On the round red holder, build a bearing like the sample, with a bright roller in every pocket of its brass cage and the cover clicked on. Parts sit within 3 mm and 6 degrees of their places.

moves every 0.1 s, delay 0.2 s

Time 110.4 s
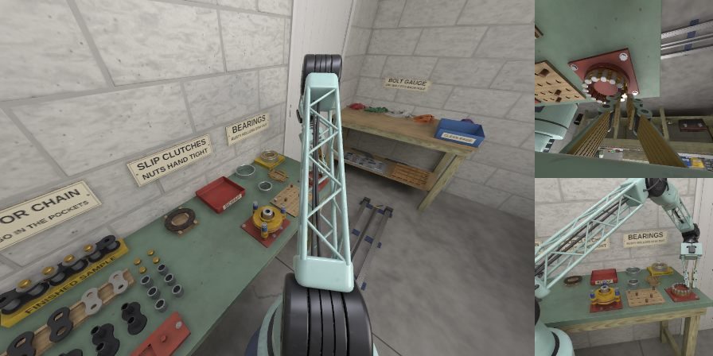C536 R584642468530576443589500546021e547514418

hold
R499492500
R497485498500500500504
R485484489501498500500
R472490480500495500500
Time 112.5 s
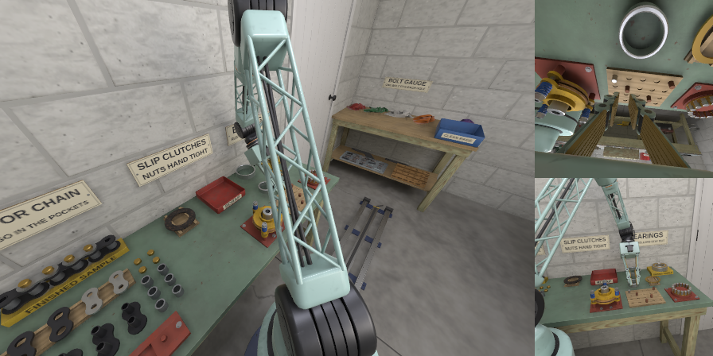C536 R517639419550577460564499577025e495479386

R498510499
hold
hold
hold
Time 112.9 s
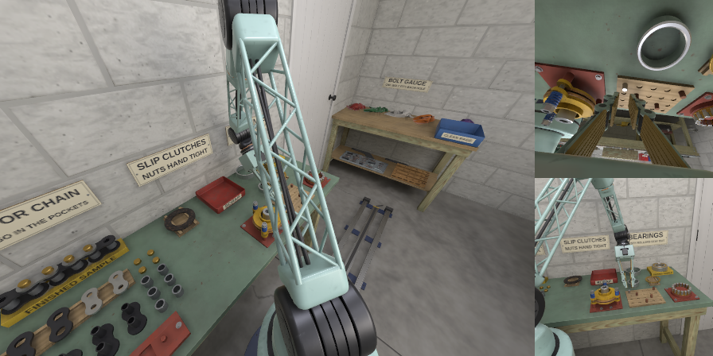C536 R514642417550576459564499577025e493481387

R499506500
R499511499
R499512499
R500509500
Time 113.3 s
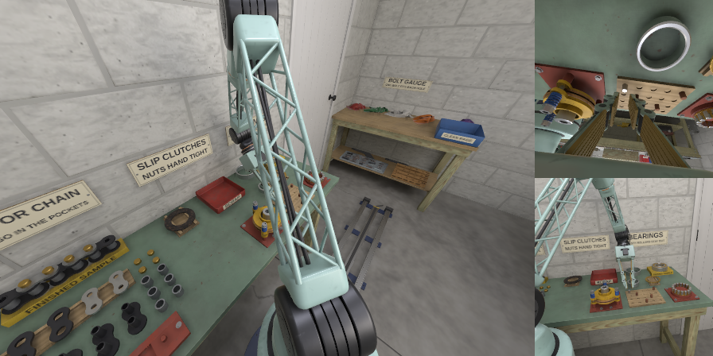C536 R514645417549577459564500577025e493482389

R500506501
hold
hold
R500499500500500501484
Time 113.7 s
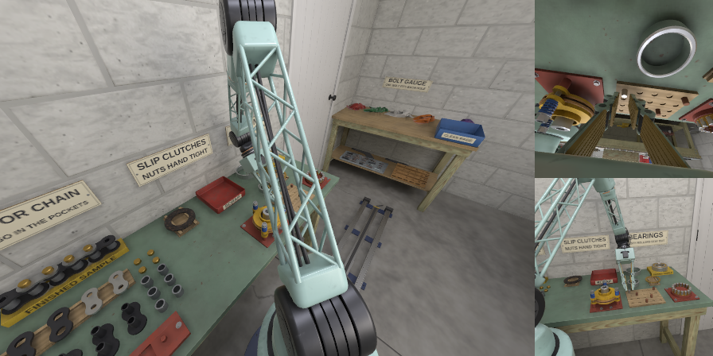C536 R514647417549576459564500577025e492484390

hold
R500500500500500500500
hold
hold
